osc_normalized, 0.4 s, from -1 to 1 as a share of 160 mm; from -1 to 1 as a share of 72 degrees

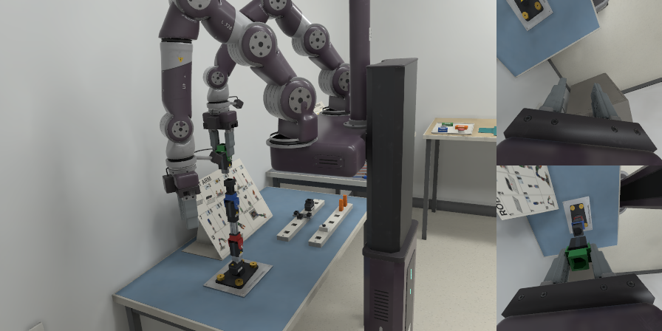R 334 102 449, -1 -1 -100, -100 0 1, 41. L 235 414 372, 0 -1 -100, -78 62 -1, 48. Base. Camera -364 1106 762, 50 -82 -29, -86 -50 -8

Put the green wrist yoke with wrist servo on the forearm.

[0.002, -0.077, -0.076, 0.000, 0.000, 0.000, 0.56, 0.000, 0.000, 0.000, 0.000, 0.000, 0.000, -0.03, 0.000, 0.000, 0.000]
